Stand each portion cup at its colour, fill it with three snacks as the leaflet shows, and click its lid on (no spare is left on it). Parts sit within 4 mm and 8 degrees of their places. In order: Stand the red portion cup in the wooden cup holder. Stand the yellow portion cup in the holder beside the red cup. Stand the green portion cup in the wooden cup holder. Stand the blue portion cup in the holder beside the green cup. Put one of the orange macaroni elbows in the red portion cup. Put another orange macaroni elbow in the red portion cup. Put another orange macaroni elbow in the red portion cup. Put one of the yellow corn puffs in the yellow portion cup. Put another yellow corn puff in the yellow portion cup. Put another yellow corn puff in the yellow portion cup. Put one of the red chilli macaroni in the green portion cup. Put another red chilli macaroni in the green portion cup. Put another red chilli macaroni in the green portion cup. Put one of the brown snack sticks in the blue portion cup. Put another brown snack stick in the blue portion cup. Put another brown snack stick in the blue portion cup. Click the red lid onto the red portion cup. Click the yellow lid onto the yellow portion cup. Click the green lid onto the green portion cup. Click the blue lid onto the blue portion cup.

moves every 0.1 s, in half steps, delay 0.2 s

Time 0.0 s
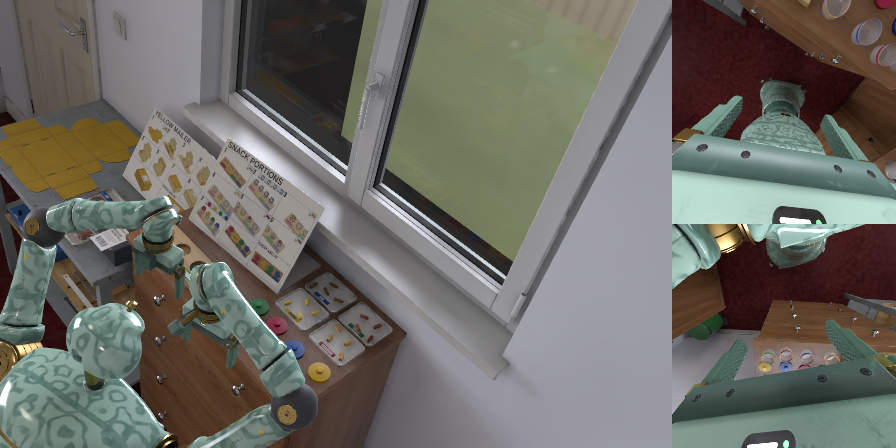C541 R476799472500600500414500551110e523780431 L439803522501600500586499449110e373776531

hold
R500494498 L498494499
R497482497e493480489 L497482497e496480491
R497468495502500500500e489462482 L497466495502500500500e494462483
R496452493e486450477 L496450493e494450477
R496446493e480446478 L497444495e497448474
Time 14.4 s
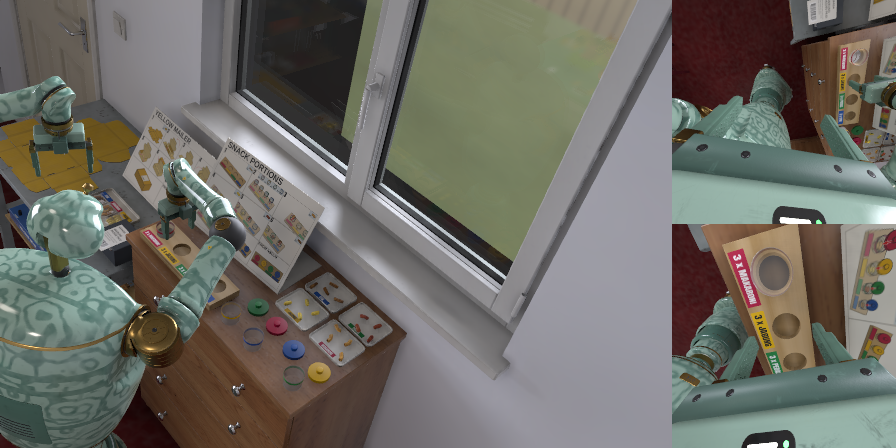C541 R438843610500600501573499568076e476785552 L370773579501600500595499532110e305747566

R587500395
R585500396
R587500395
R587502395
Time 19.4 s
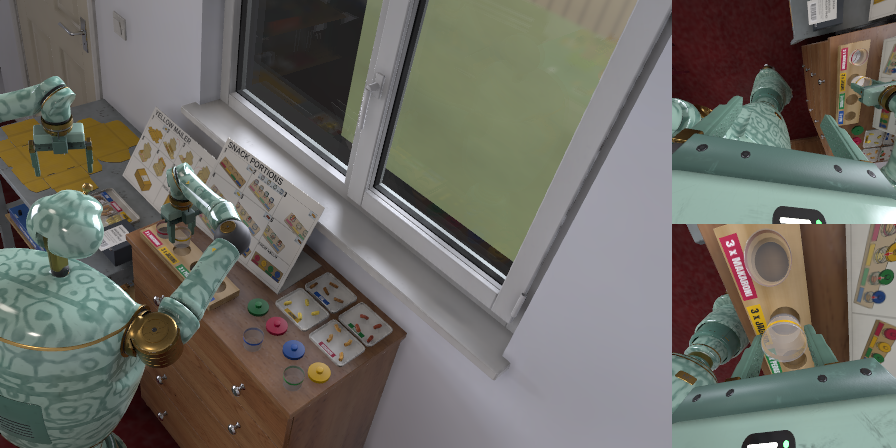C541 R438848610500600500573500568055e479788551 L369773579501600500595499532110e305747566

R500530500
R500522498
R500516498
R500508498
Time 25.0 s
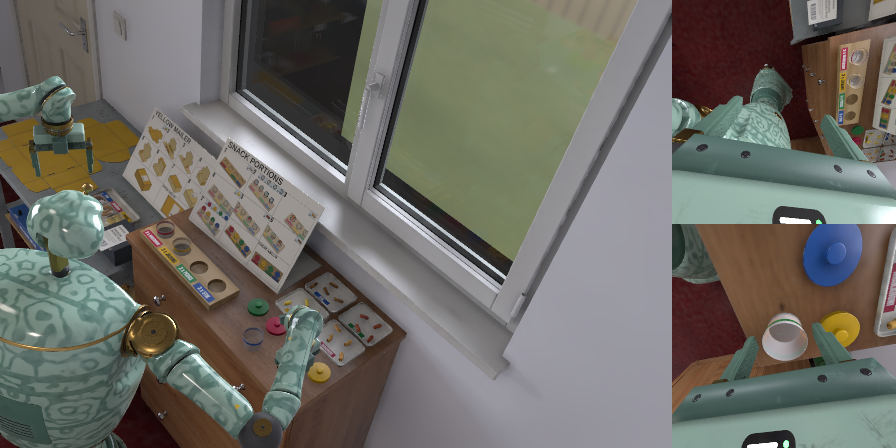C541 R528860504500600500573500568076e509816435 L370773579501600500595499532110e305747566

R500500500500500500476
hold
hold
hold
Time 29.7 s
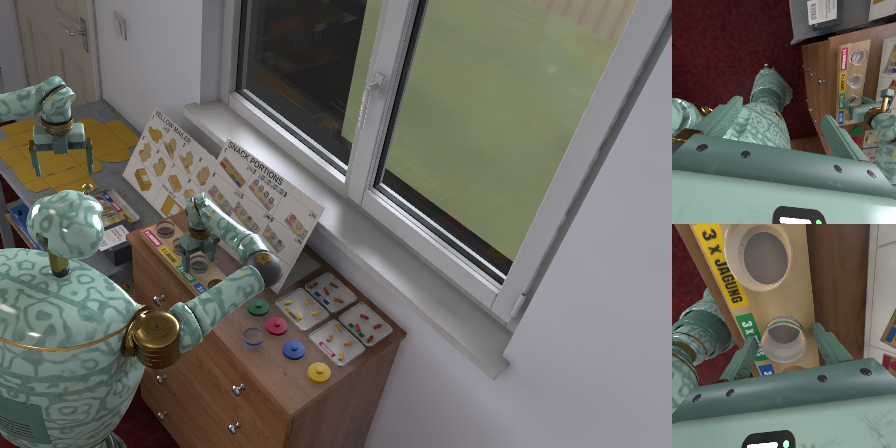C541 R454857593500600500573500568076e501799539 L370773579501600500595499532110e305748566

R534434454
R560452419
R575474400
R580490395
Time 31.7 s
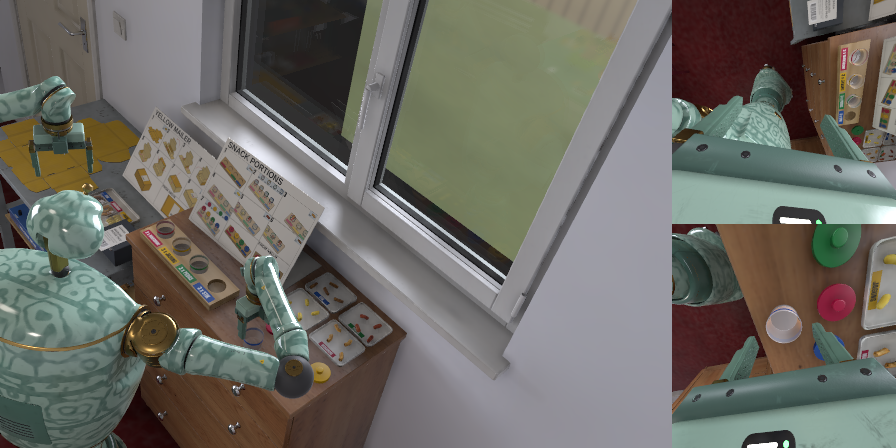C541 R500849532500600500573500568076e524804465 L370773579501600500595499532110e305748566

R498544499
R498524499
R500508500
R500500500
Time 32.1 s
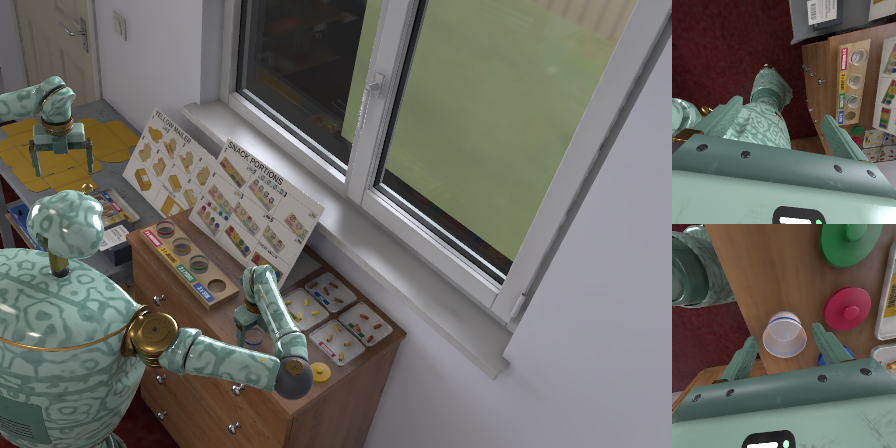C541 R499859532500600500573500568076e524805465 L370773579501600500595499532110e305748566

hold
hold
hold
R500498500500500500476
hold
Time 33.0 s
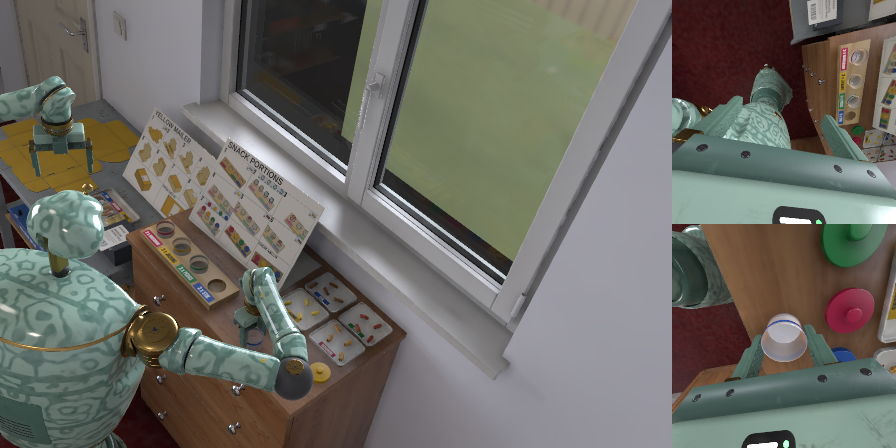C541 R499860532500600500573500568055e524805465 L370773579501600500595499532110e305748566

R489426515
R469418541
R451434568
R440460588e503454617
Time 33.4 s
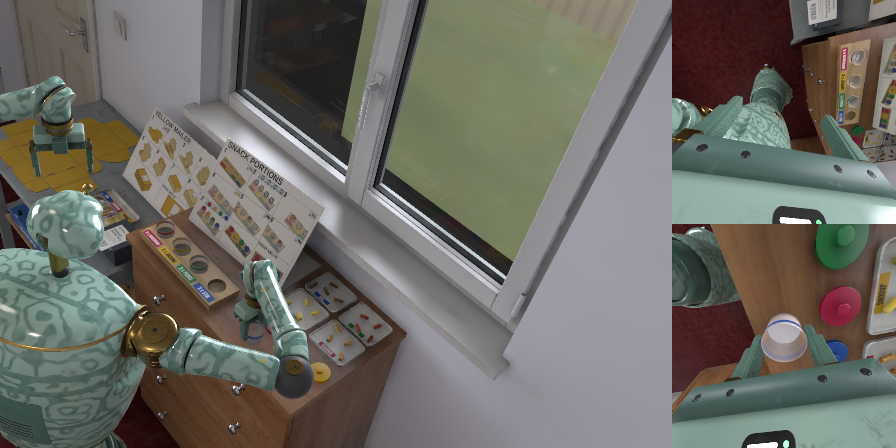C541 R499851533500600500573500568055e524804466 L370773579501600500595499532110e305748566

R434482597e495458625
R430494598e483470626
R430502597e473480620
R431506600
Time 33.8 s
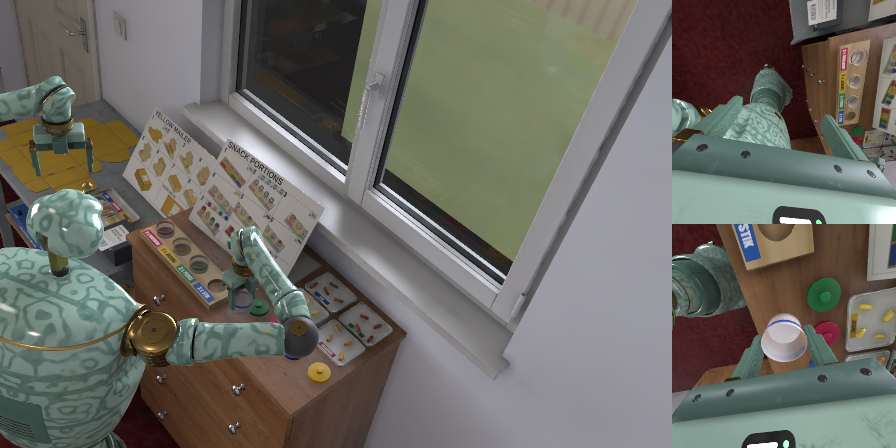C541 R485841553500600499573500568055e523794496 L370773579501600500595499532110e305747566

R439512590
R448520571
R466518546
R485510520
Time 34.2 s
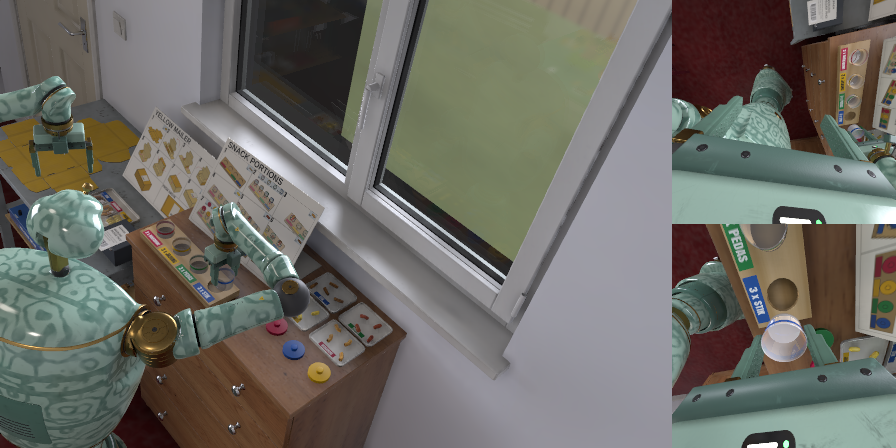C541 R472843572500600499573501568055e515792518 L369773579501600500595499532110e305747566

hold
hold
hold
R500524500
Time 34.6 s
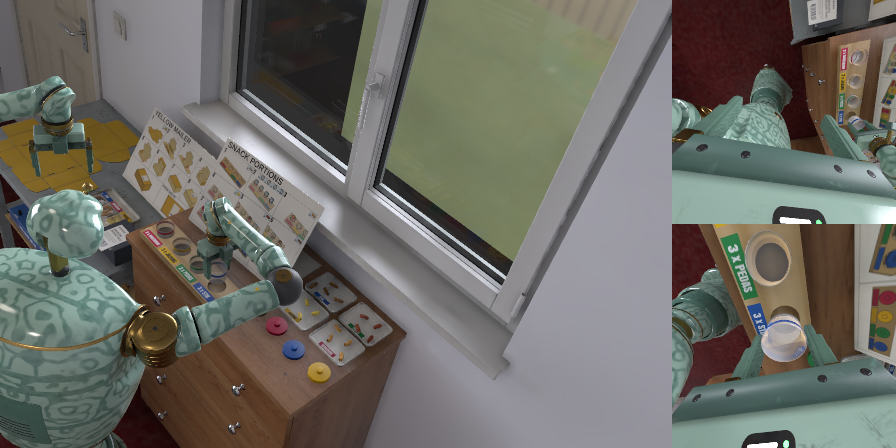C541 R469845577500600499573500568055e514793521 L370773579501600500595499532110e305747566

R500548502
R500548500
R500534498
R500526498
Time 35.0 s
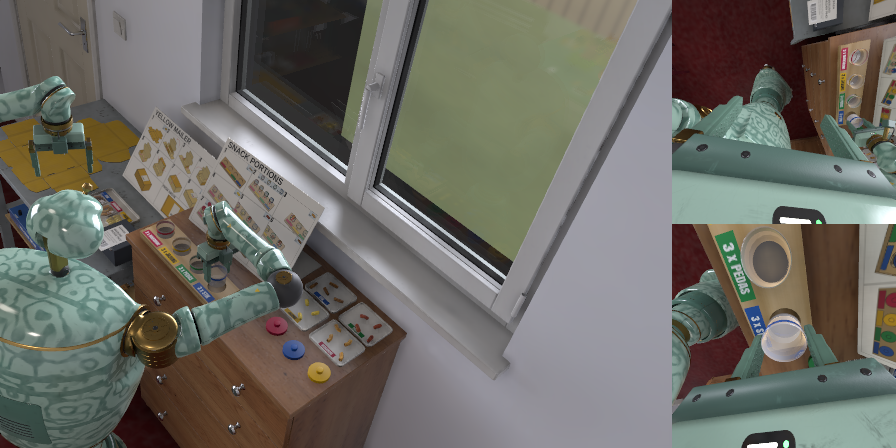C541 R469851577500600499573500568055e514797521 L370773579501600500595499532110e305747566

R500522498
R500512500
hold
hold
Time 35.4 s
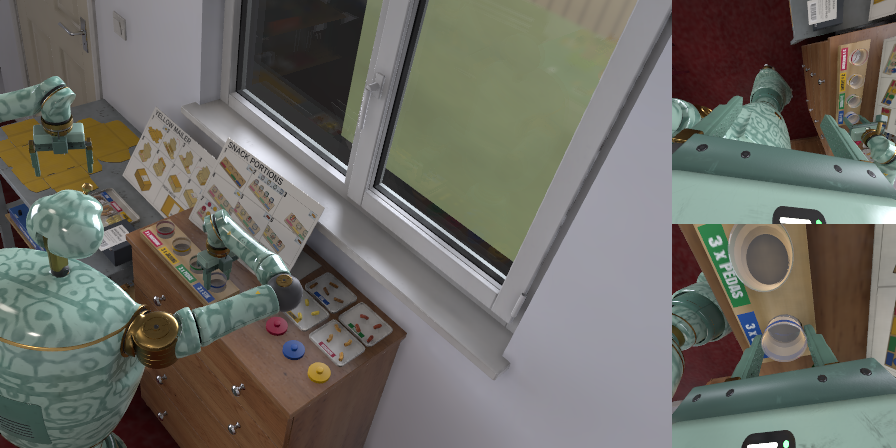C541 R469856577500600500573500568055e514799521 L370773579501600500595499532110e305747566

R500500498500500500521
hold
hold
hold
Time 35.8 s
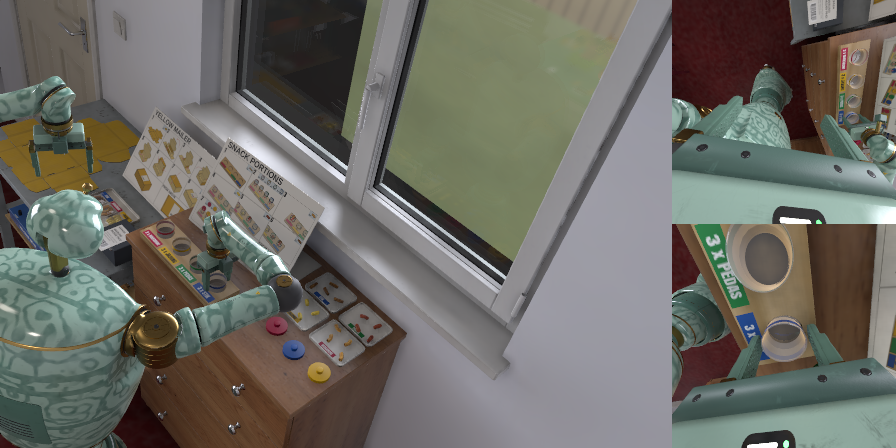C541 R469857577500600500573500568076e514799521 L370773579501600500595499532110e305747566

R500492500
R504462499500504500500
R515430494500510500500
R554430478502528500500
R593452460500544500500
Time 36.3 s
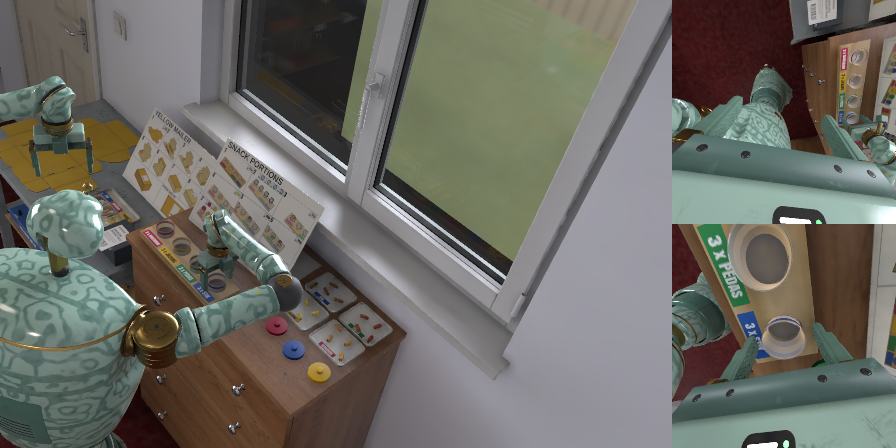C541 R469854577500600500574500567076e515797521 L370773579501600500595499532110e305747566

R617478449500552500500
R625492447500556500500
R623498448500556498500
R623498448498556499500
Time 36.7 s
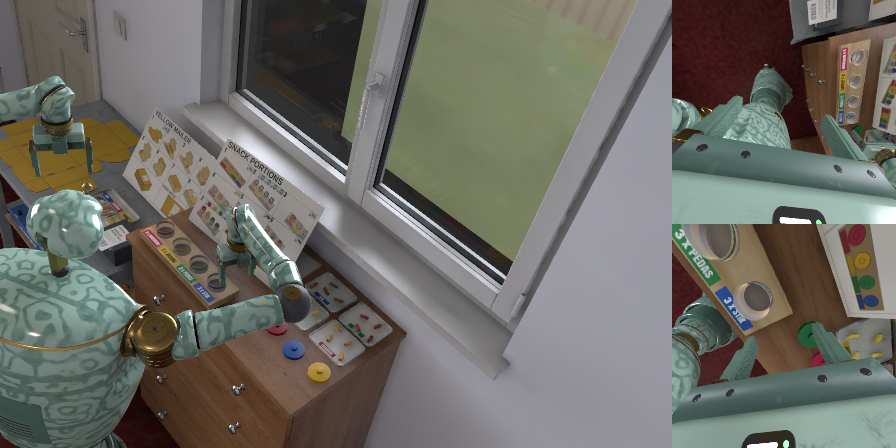C541 R486843570500600501590500544076e521794506 L370773579501600500595499532110e305747566

R625500447498556499500
R625500447500554498500
R625502447500556498500
R623504448500554498500
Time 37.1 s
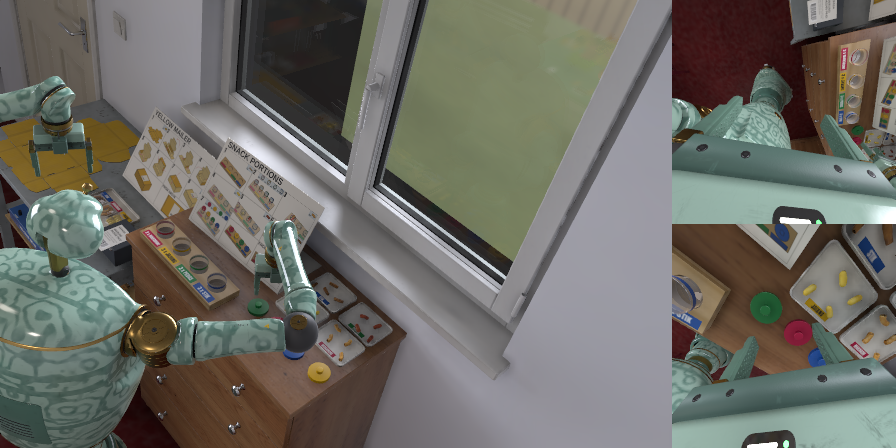C541 R512843559499600500600501505076e525797489 L369773579501600500595499532110e305747566

R625510447498556499500
R619518451498554499500
R597532459499542496500
R569542470499526496500
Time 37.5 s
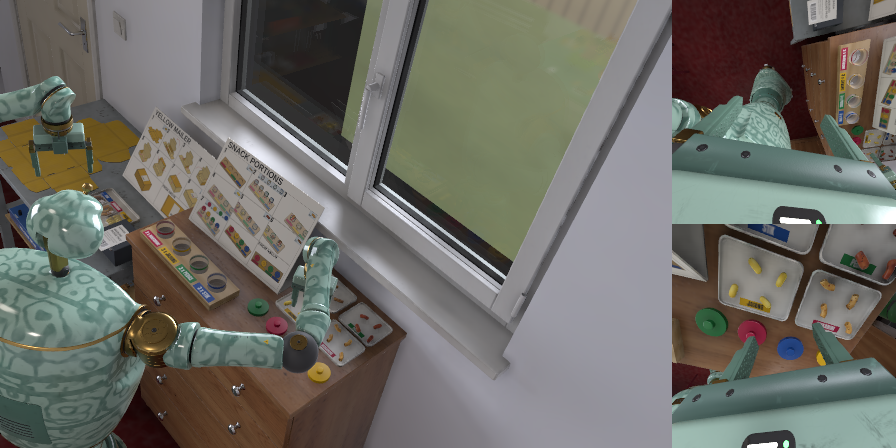C541 R541844547499600500592501461076e525800477 L370773579501600500595499532110e305747566

R537530482500512498500
hold
R502500500500502498500
hold
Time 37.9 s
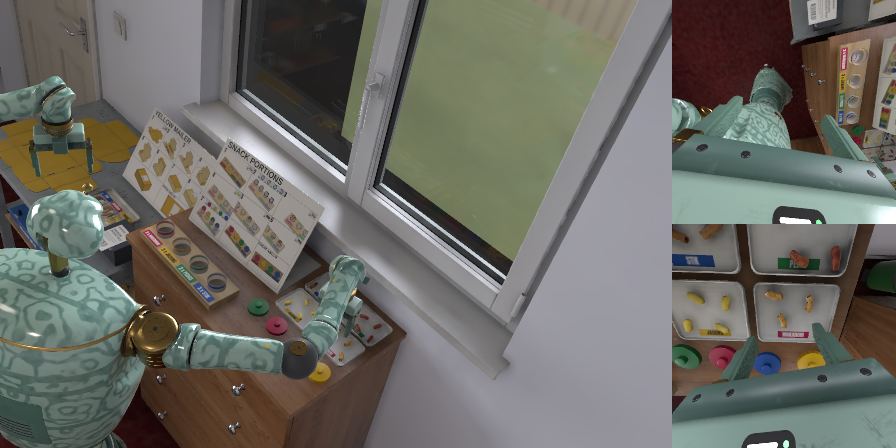C541 R553850542499600500584501446076e525802476 L370773579501600500595499532110e305747566

hold
R500500500500500500460
R500500498500500500460
R500500498500500500460
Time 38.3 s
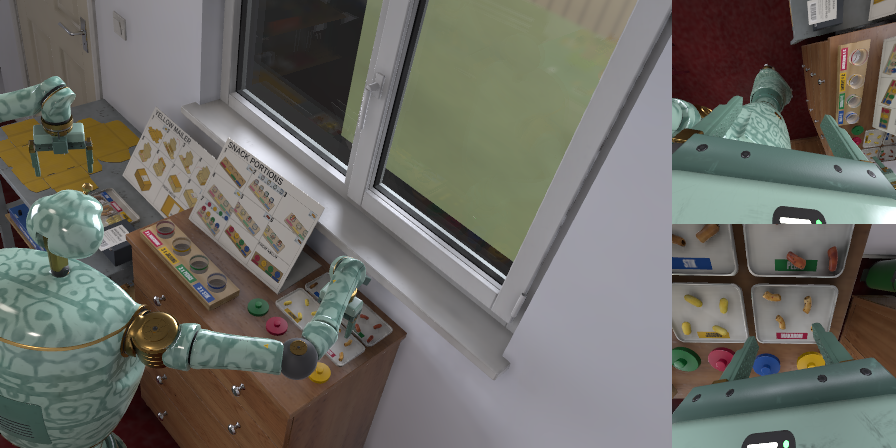C541 R554850542500600500584500445076e525802476 L370773579501600500595499532110e305747566

R500500500500500500486
hold
hold
R498502499500498500500
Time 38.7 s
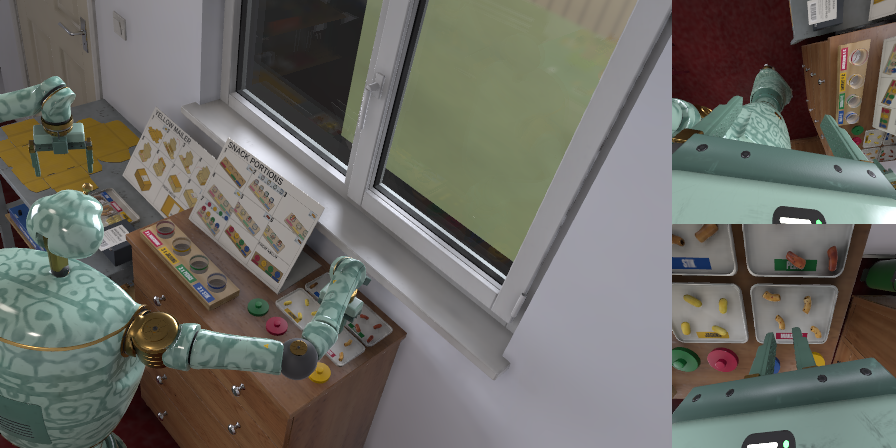C541 R554851542500600500584500445024e525802476 L370773579501600500595499532110e305747566

R494520501500488500500
R493542504500478500500
R495552503500476500500
R496550501502482500500
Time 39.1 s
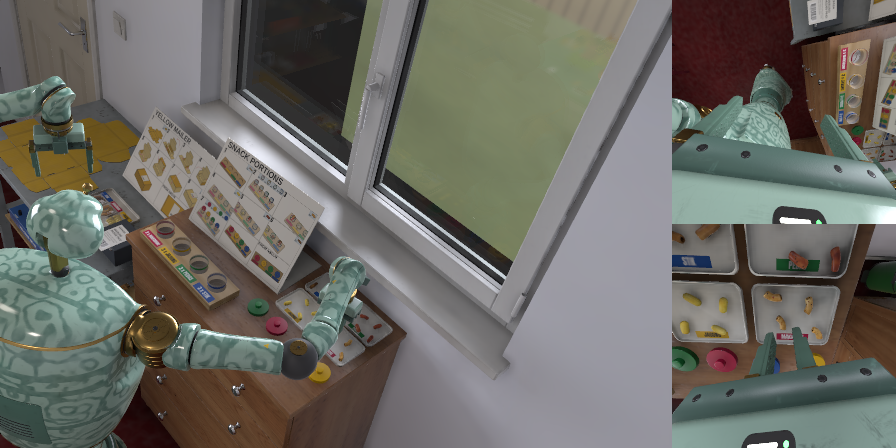C541 R553852542500600500586500448024e525802476 L370773579501600500595499532110e305747566

R498536500
R498522499
R498510500500500500500
R500504500
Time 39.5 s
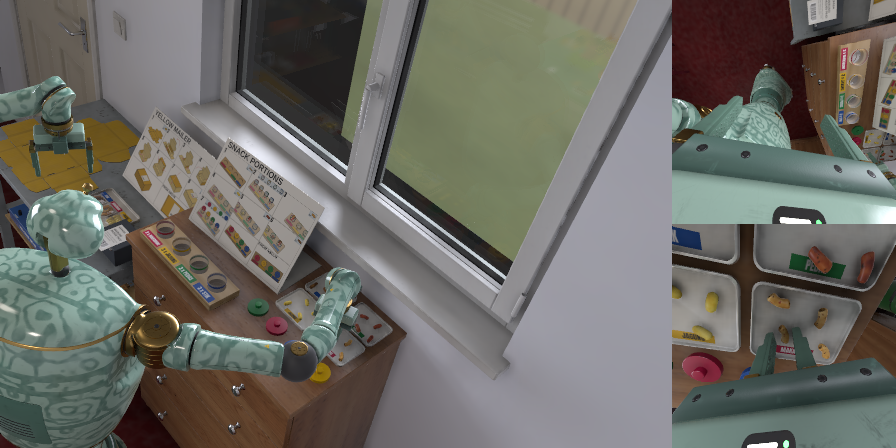C541 R553863543500600500591500460024e525804476 L370773579501600500595499532110e305747566

hold
hold
hold
hold
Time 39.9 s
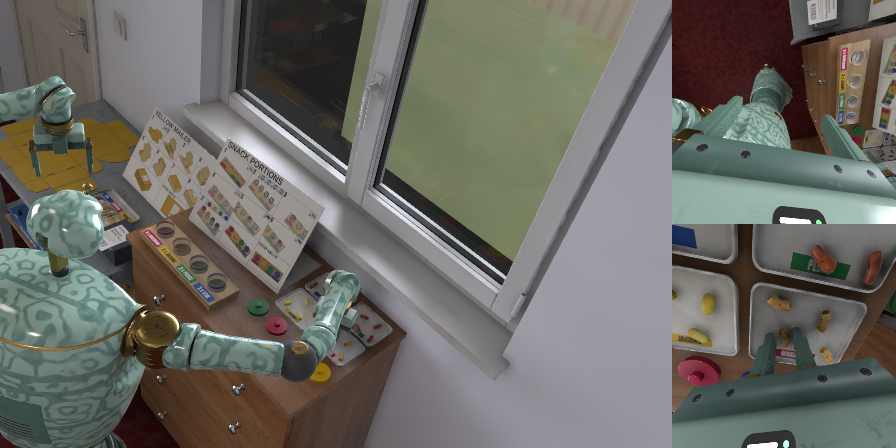C541 R553864543500600500591500460024e525805476 L370773579501600500595499532110e305747566

R500498498500500500485
hold
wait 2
R500478500500498500500
R500436500500496500500
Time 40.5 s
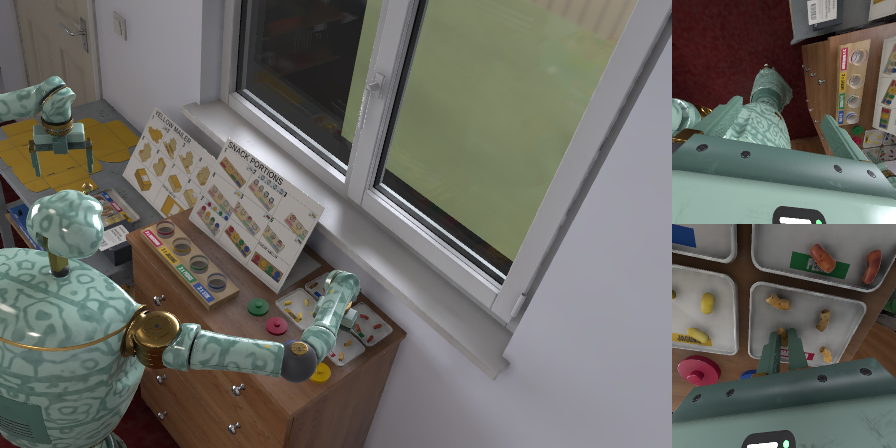C541 R553864542500600500591500460012e525805476 L370773579501600500595499532110e305747566

R481410513500490500500
R448406532500480500500
R417426554500472500500e501470535 Le500500498
R396458568498470500500
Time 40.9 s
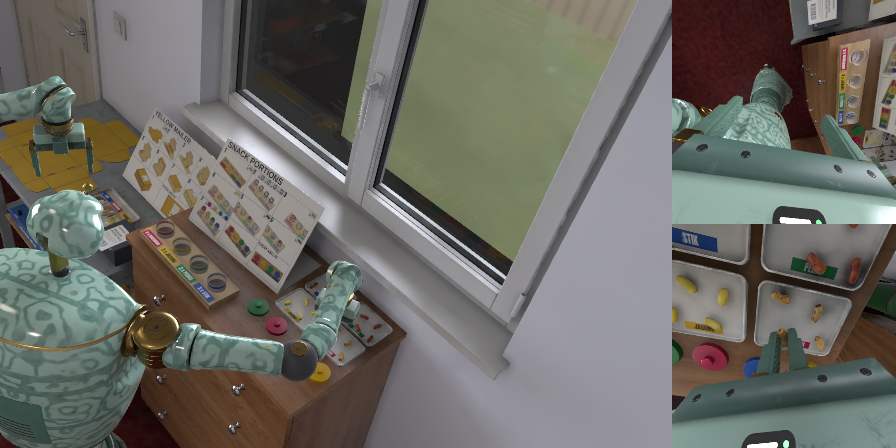C541 R550851544500600501593500464012e525801477 L370773579501600500595499532110e305747566

R383482576498470500500
R379494577500470502500
R379498577500470502500
R381500574500470502500
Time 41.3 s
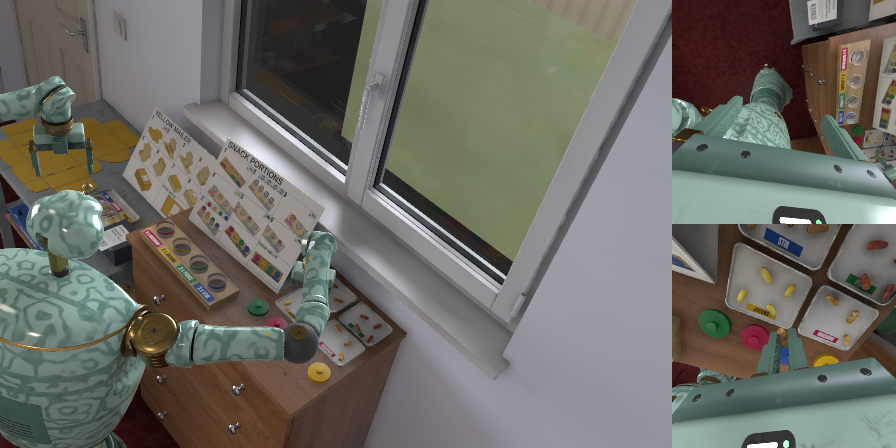C541 R528843559501600500599499486012e525797489 L370773579501600500595499532110e305747566

R379500577500470502500
R379500577502470501500
R379502577502470501500
R379500577500468502500
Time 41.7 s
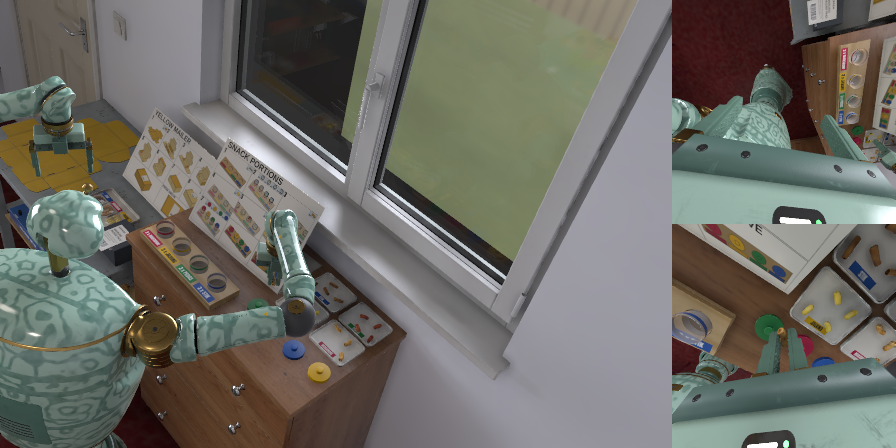C541 R506843573501600499600499505012e522795503 L370773579501600500595499532110e305747566

R381500576500470502500
R377500577500470502500
R381500576502470501500
R381500576502470501500
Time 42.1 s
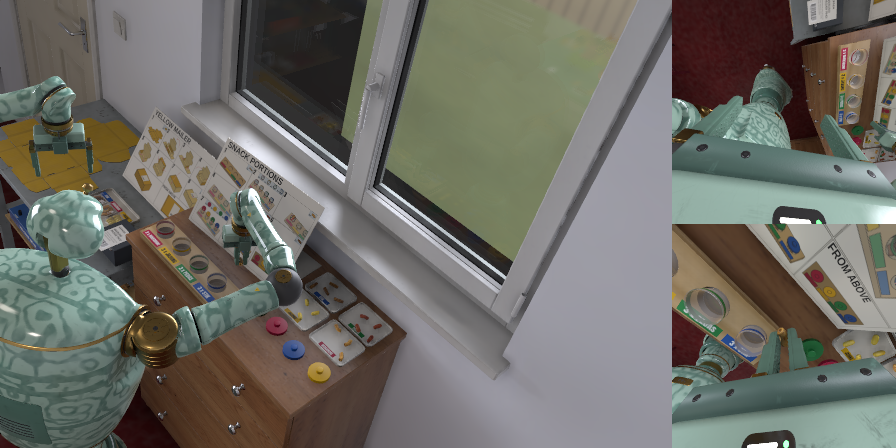C541 R481843589500600499596500527012e512794525 L370773579501600500595499532110e305747566

R379500577502470501500
R377500577502470501500
R379500577502470500500
R381502576502470500500
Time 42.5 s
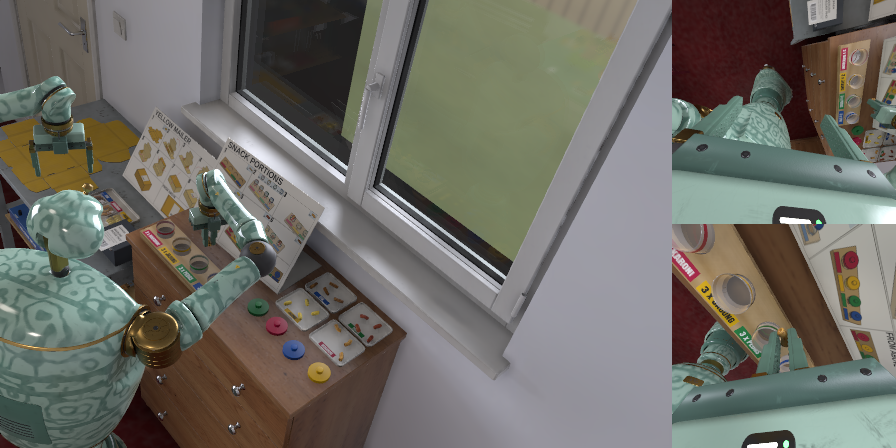C541 R456843605500600499588500547012e493792544 L370773579501600500595499532110e305747566

R390504572502474501500
R404508562502480501500
R434510542504488499500
R470506520
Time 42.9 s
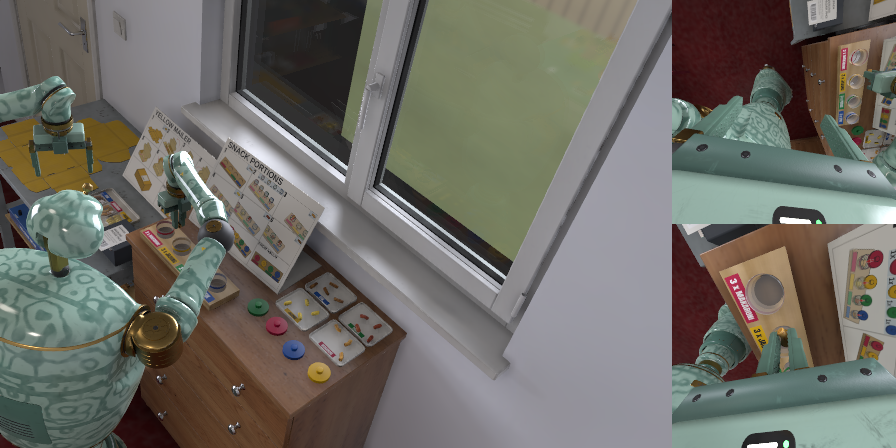C541 R432843621500600499577501564012e465792557 L369773579501600500595499532110e305747566

R495500505
hold
hold
R496528501
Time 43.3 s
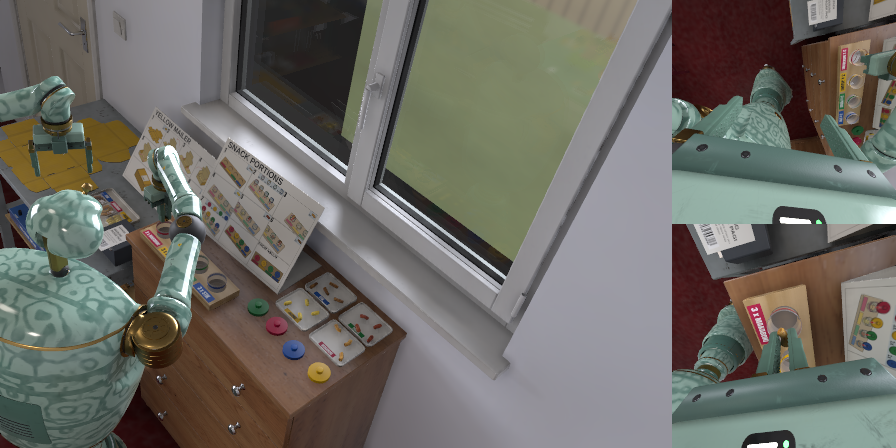C541 R423844626500600500573500568012e450794559 L369773579501600500595499532110e305747566

R496556501
R498564500
R500554500
R500534500
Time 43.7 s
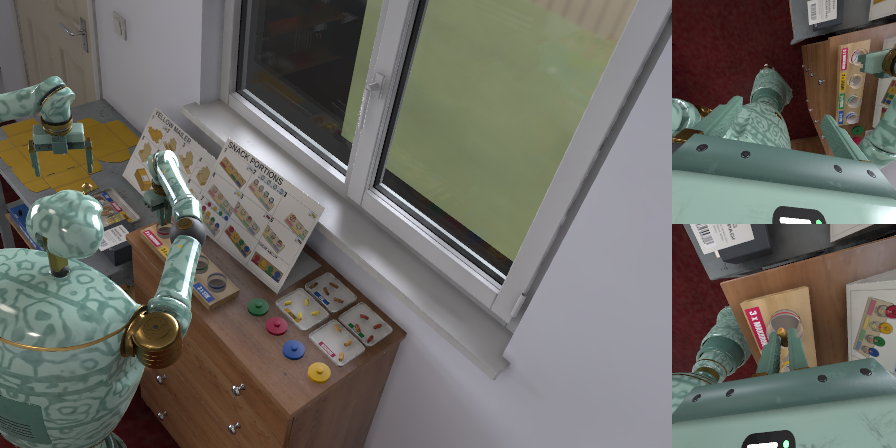C541 R422850626500600500573500568012e450797560 L369773579501600500595499532110e305747566

hold
hold
hold
R500498498
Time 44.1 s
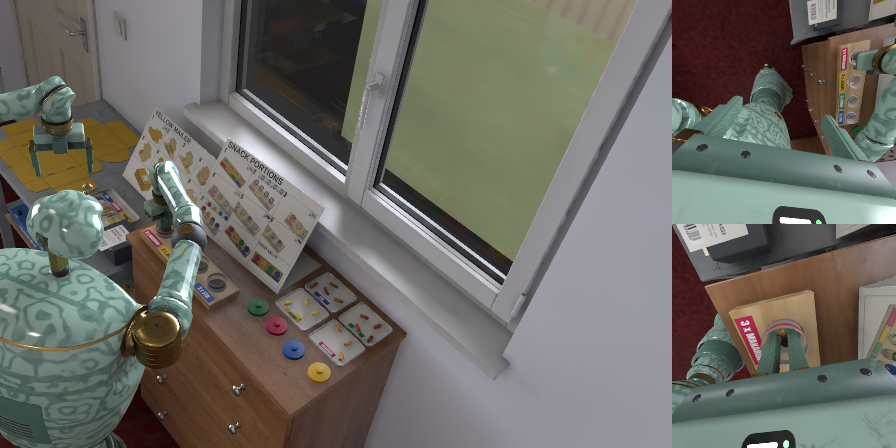C541 R423858627500600500573500568012e451802560 L369773579501600500595499532110e305747566

R500498498500500502510
R500498498500500502504
R500496498
R500482500
R502462500
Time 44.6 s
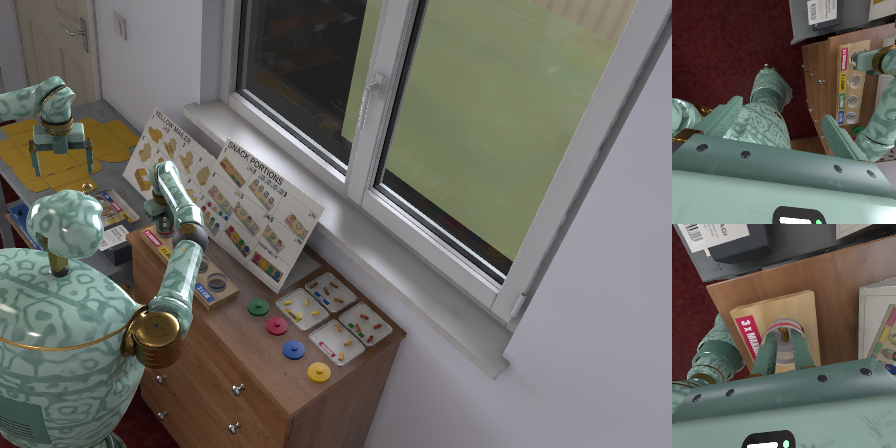C541 R423858627500600500573500568020e452802560 L370773579501600500595499532110e305747566

R511440493500506498500
R527432483500514498500
R562446461500524500500
R596468440498530500500
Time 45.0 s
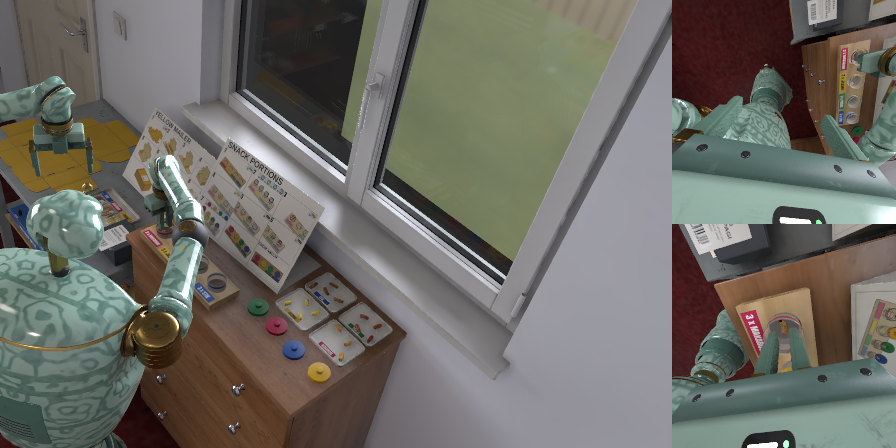C541 R424849626500600500575499566016e455795559 L369773579501600500595499532110e305747566

R614486431499534502500e645494452
R616494429498536500500e633506441
R613498427498536500500e619508434
R615500427498536500500e607504427
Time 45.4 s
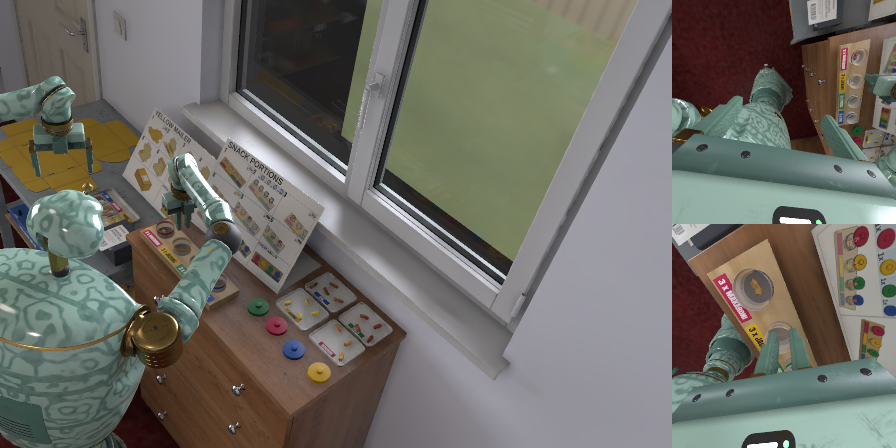C541 R441843616500600501586500550016e477792553 L370773579501600500595499532110e305747566

R617500426498536500500
R617500426498536499500
R615502427498536499500
R614500429498536500500
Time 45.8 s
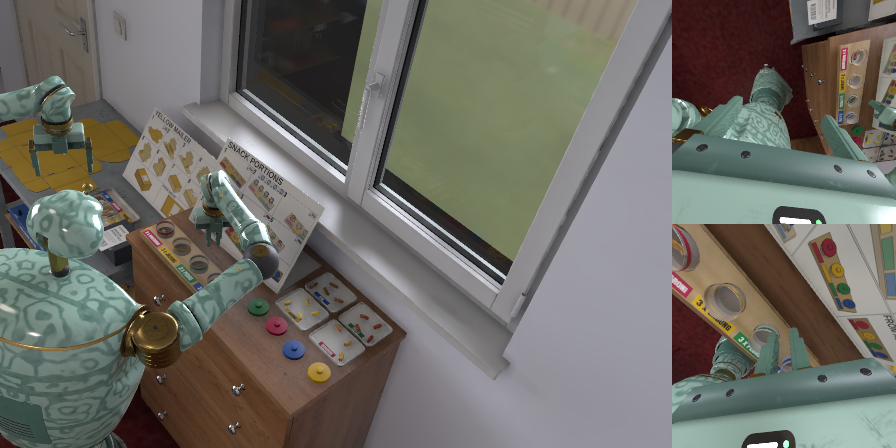C541 R465842601500600501597500526016e501793538 L370773579501600500595499532110e305747566

R616500429498538500500
R620500428498538499500
R617500426498536499500
R615500427498536500500
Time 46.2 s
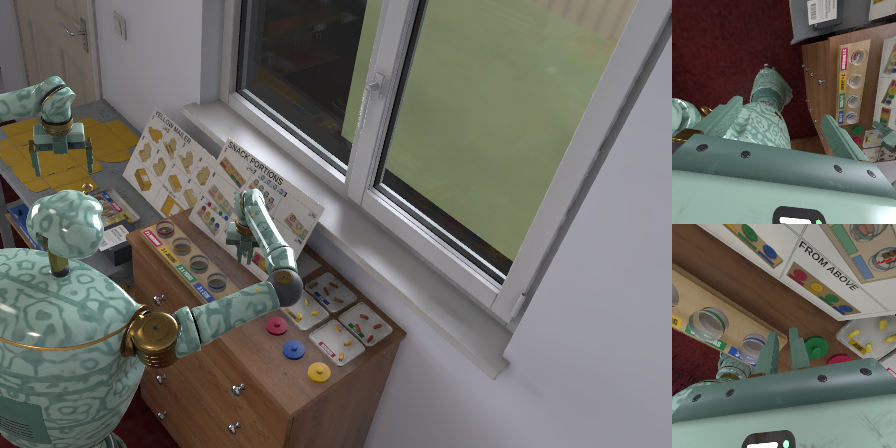C541 R490842586500600501600500500016e516794518 L370773579501600500595499532110e305747566

R616500429500536500500
R618500428500536498500
R618500428498536499500
R616500429498536499500
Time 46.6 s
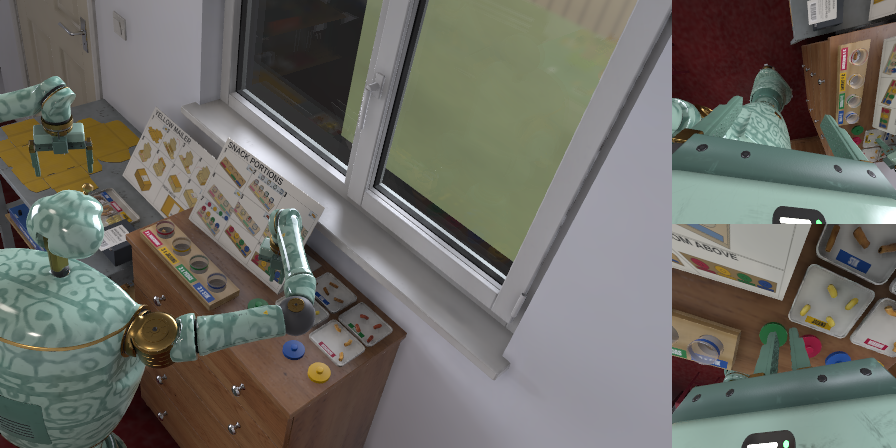C541 R514843571499600501596501473016e523796500 L370773579501600500595499532110e305747566

R616500429500536498500
R616502429500536498500
R617508426500536498500
R612516430500534498500
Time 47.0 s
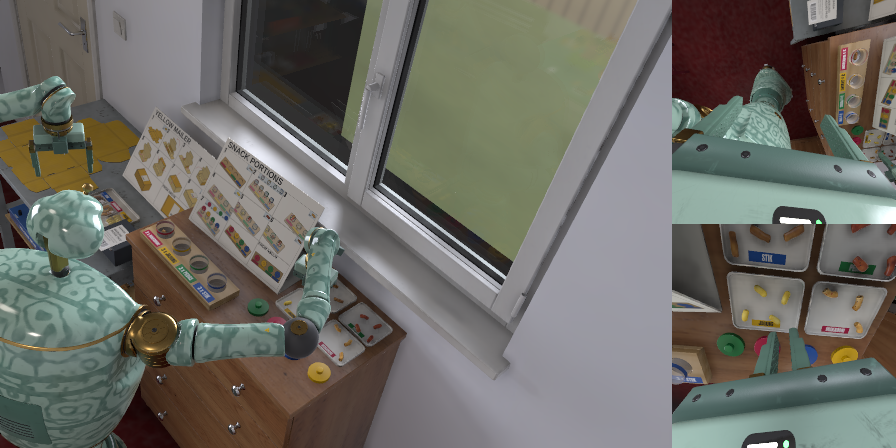C541 R539843556500600501586501449016e525798486 L370773579501600500595499532110e305747566

R593532443498528499500
R566540458498518499500
R536530478500510498500
hold
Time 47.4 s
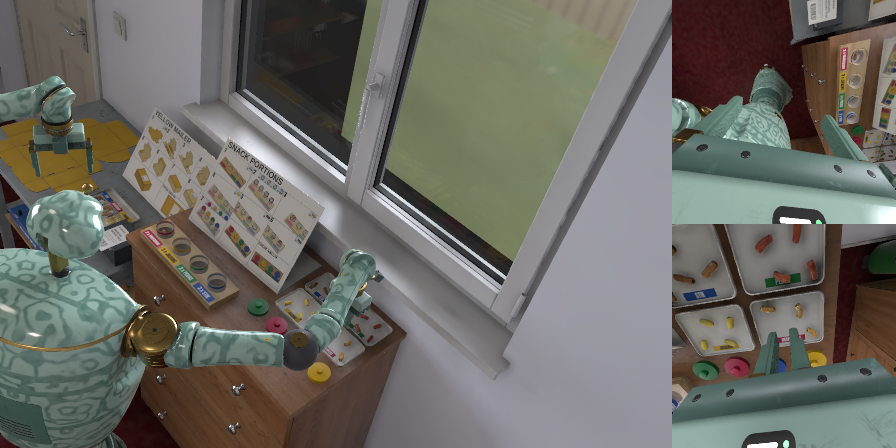C541 R561846543499600500572501430016e525800481 L370773579501600500595499532110e305747566

R502500500500500498500
hold
hold
R500524500500500500508
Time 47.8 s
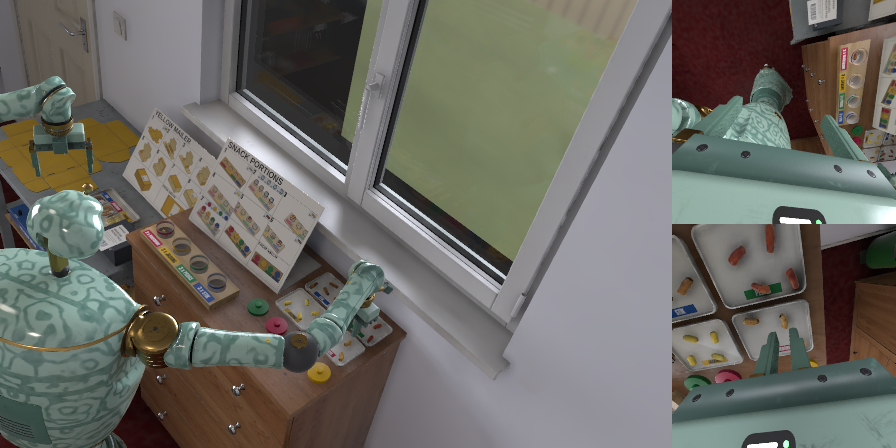C541 R566850540500600500569500427016e525801480 L370773579501600500595499532110e305747566

R500548498
R500556498500498500500
R500548498
R500536498
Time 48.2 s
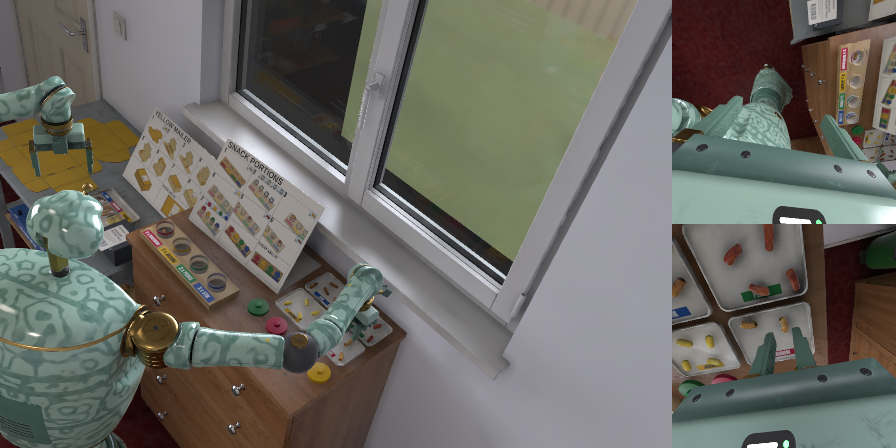C541 R566855540500600500569500427024e525802480 L370773579501600500595499532110e305747566

R500524498
hold
R500502500
hold
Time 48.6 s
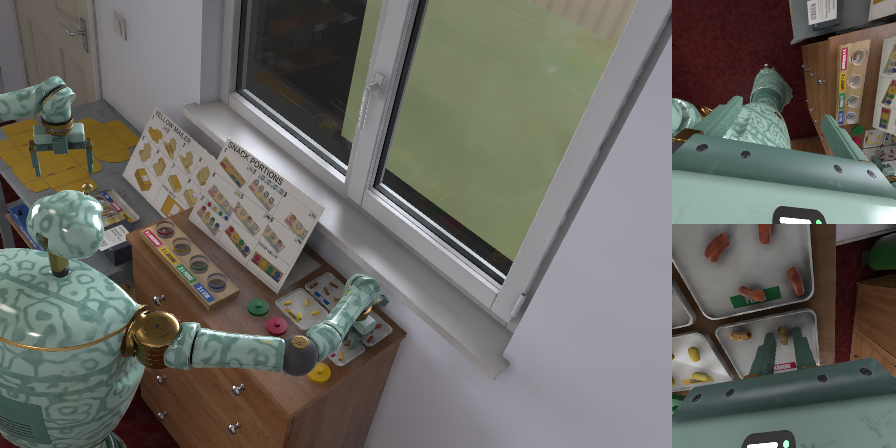C541 R566864540500600500569500428024e526805480 L370773579501600500595499532110e305747566

hold
hold
R498498500500500500485
hold
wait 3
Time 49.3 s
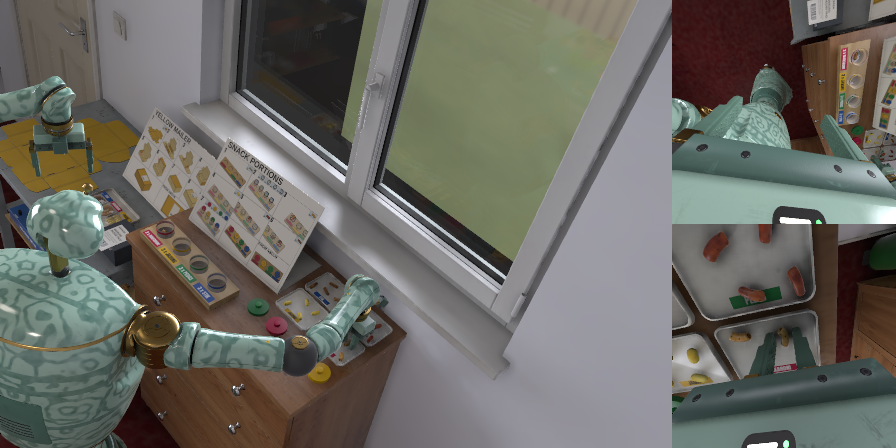C541 R566864540500600500569500428024e526805480 L370773579501600500595499532110e305747566

R500500498
R500492498
R500458500500498500497
R495422503500492500500
